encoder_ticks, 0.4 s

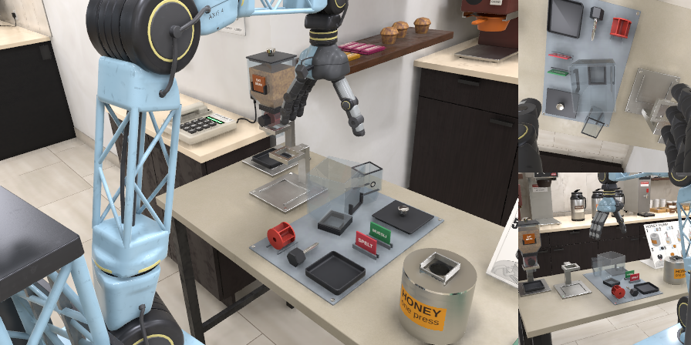R joints 17 9 19 89 -3 83 -88, 639 -8 303, 0 0 -100, 0 100 0, 152, tips 0 -92 176, 30 90 178, 0 90 178, -30 90 178. Torso joints 254. Base. Camera -205 -549 697, 66 59 -47, 64 -77 -6
2243,2148,2262,3060,2016,2989,1045,152,0,-92,176,30,90,178,0,90,178,-30,90,178,254,0,0,2048

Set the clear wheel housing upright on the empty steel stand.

2240,2161,2261,3056,2012,2981,1058,152,0,-90,176,30,88,178,0,88,178,-30,88,178,254,0,0,2048
